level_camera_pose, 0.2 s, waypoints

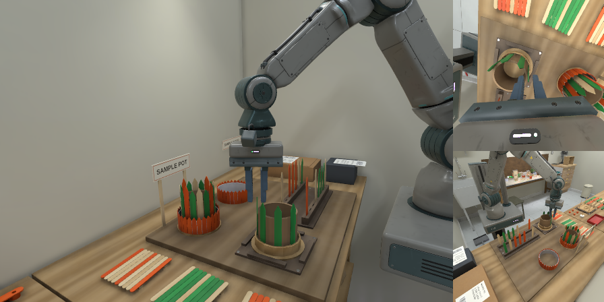R 59 223 546, 0 100 0, -99 0 16, 18. Camera 363, -1 21 98, 100 4 0
R515556386500600500401500516018

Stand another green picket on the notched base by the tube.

R535548406500600501405500530018
